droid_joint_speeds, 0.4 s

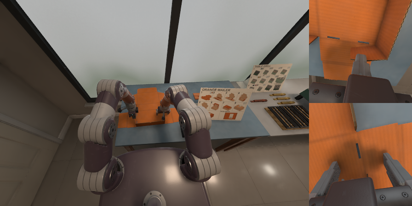R joints -8 51 38 69 -9 10 16, 518 -131 22, 20 0 -98, 0 -100 0, 94. L joints -9 47 22 87 0 27 -80, 464 124 90, -5 1 -100, -100 -1 5, 0. Torso joints 770. Base. Camera 19 -8 858, 60 -6 -80, -9 -100 0

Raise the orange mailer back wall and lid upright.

[-0.04, -0.52, 1.55, -1.25, -1.07, -0.10, 1.08, 0.00, 0.00, 0.00, -0.01, -0.02, 0.00, 0.01, 0.00, 1.00, 0.001, 0.000, 0.000, 0.000]
